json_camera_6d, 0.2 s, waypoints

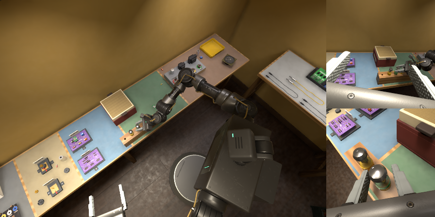R -183 130 1191, -77 34 54, -11 -90 41, 41. L -232 349 683, -34 -72 61, 94 -30 17, 110. Base. Camera 1279, 1 -42 -91
{"right": {"position": [-0.183, 0.130, 1.191], "rotation": [-0.626, -0.261, -0.735, -0.110, -0.903, 0.414], "gripper": 0.041}, "left": {"position": [-0.232, 0.349, 0.683], "rotation": [-0.056, -0.628, -0.776, 0.939, -0.298, 0.173], "gripper": 0.110}, "base": [0.000, 0.000, 0.000]}

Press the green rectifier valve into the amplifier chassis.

{"right": {"position": [-0.183, 0.130, 1.191], "rotation": [-0.626, -0.261, -0.735, -0.110, -0.903, 0.414], "gripper": 0.041}, "left": {"position": [-0.232, 0.349, 0.683], "rotation": [-0.056, -0.628, -0.776, 0.939, -0.298, 0.174], "gripper": 0.110}, "base": [0.000, 0.000, 0.000]}
